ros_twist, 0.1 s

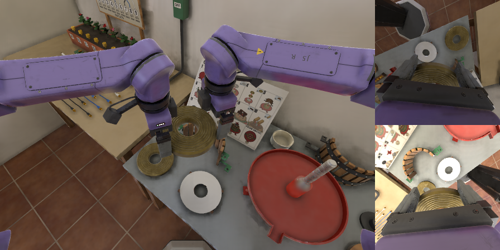R 450 -73 361, 1 -1 -100, -94 -35 0, 94. L 396 72 362, -1 1 -100, 94 34 0, 94. Base. Head 0 52. Camera 126 0 756, 62 0 -79, 0 -100 0

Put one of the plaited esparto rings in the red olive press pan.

right_twist: {linear: {x: 0.000, y: 0.000, z: 0.000}, angular: {x: 0.00, y: 0.00, z: 0.00}}
right_gripper: {position: 0.094}
left_twist: {linear: {x: 0.000, y: 0.000, z: 0.000}, angular: {x: 0.00, y: 0.00, z: 0.00}}
left_gripper: {position: 0.094}
cmd_vel: {linear: {x: 0.000, y: 0.000}, angular: {z: -0.11}}
head: {pan: 0.00, tilt: 0.00}
